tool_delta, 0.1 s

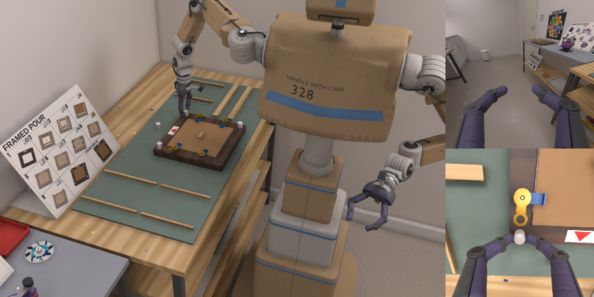R -153 1076 1663, 0 100 0, -35 0 -94, 19, tips 0 -18 146, 0 18 146. L 394 967 922, -63 27 -73, -76 0 65, 42, tips 0 30 146, 0 -29 147. Base. Camera 1937, 0 61 79, 100 -1 0

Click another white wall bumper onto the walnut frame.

R500500500500500500505t500497500i500503500 L500500500500500500501t500500500i500499500 B500500500
